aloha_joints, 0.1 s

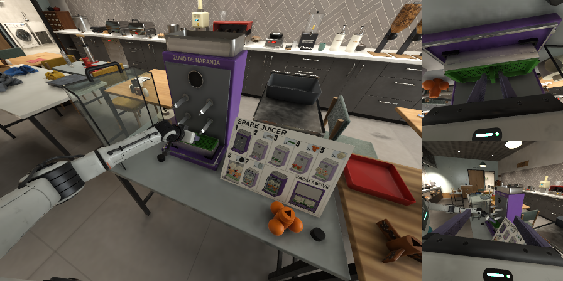R joints -1 46 60 129 -55 82 -11, 335 -290 503, 58 81 -11, 79 -59 -15, 128. L joints 55 33 -64 74 40 -44 -150, 710 196 103, 69 -18 -70, 24 97 0, 34. Torso joints 398. Base. Head 9 43. Camera 153 13 613, 73 12 -68, 16 -99 0
[0.952, 0.582, -1.115, 1.285, 0.700, -0.770, -2.621, 0.27, -0.024, 0.812, 1.045, 2.252, -0.968, 1.435, -0.199, 1.00, 0.398, 0.000, 0.000, 0.000, 0.161, 0.742]

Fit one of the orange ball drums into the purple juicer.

[0.939, 0.681, -1.099, 1.485, 0.686, -0.859, -2.555, 0.36, -0.024, 0.812, 1.044, 2.251, -0.968, 1.435, -0.200, 1.00, 0.398, 0.000, 0.000, 0.000, 0.161, 0.742]
